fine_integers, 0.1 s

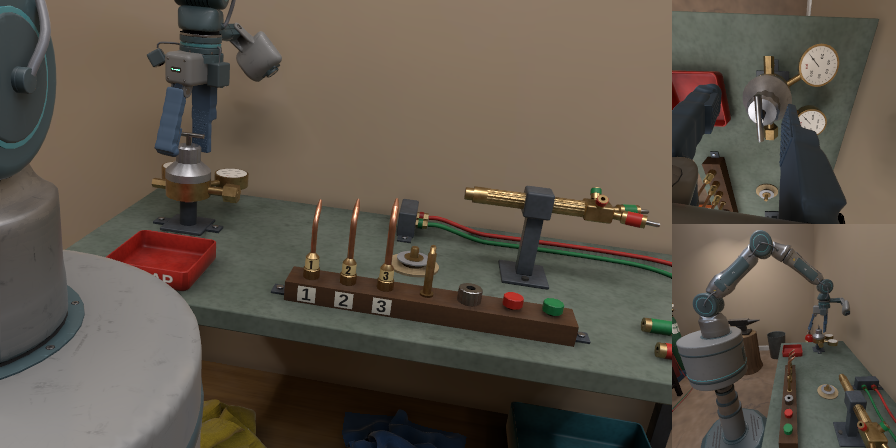R 640 -175 135, 0 0 -100, 80 -60 0, 72. Camera -398 -164 404, 91 -22 -36, -20 -98 9
64027,-17450,13494,-28071,-14064,-51,7199

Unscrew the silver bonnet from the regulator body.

63659,-17121,12495,-28094,-14084,-88,7200
